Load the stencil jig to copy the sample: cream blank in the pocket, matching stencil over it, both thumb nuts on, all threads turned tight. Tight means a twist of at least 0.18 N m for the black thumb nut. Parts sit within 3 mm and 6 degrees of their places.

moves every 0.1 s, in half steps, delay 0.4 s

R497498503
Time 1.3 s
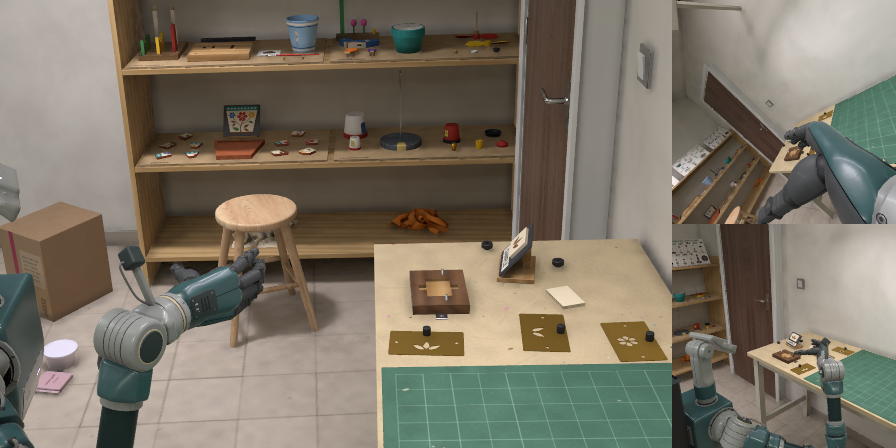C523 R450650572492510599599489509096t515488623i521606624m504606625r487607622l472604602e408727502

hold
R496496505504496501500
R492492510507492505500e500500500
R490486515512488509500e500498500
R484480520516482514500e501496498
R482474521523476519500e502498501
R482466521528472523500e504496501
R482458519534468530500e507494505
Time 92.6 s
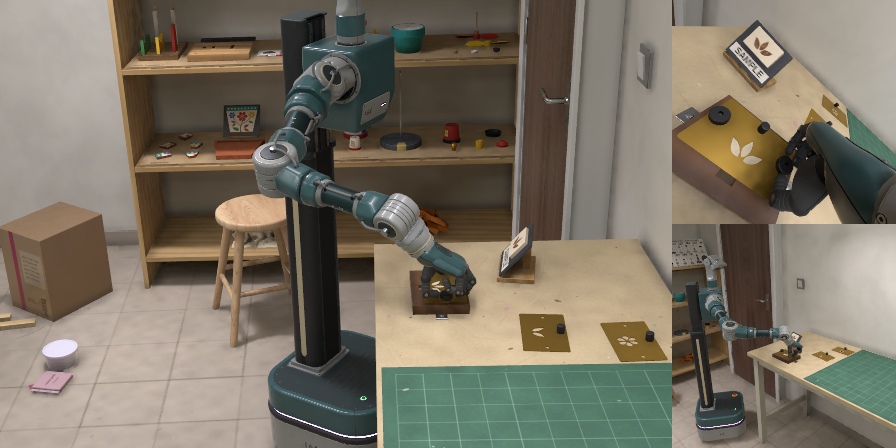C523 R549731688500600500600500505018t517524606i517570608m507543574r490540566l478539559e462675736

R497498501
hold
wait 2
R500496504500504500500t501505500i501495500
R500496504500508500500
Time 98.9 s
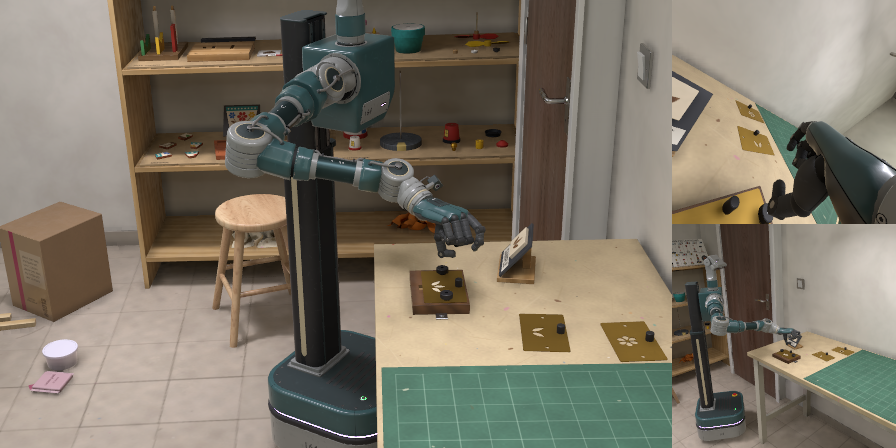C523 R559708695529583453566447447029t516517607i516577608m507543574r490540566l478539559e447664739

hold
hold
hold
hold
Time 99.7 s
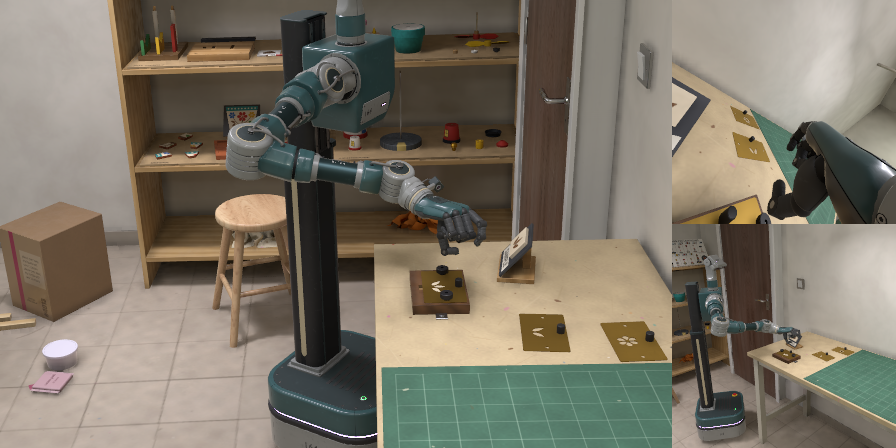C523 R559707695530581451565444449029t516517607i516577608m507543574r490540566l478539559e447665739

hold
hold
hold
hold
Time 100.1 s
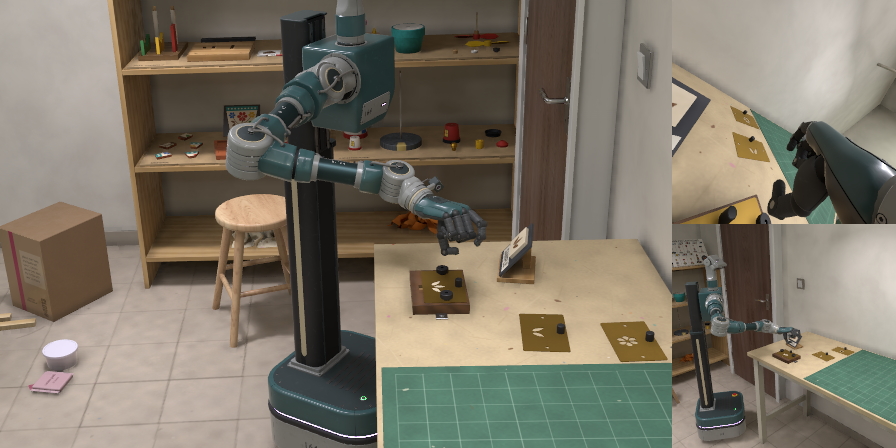C523 R559707695530581451565444449029t516517607i516577608m507543574r490540566l478539559e447665739

done
